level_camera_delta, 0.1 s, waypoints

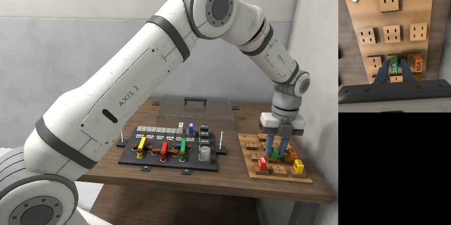R 328 421 612, 0 100 0, 99 0 -11, 28. Base. Camera 458, 0 43 90, 100 -1 0

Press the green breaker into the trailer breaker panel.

R500501500499500500500 B500500500
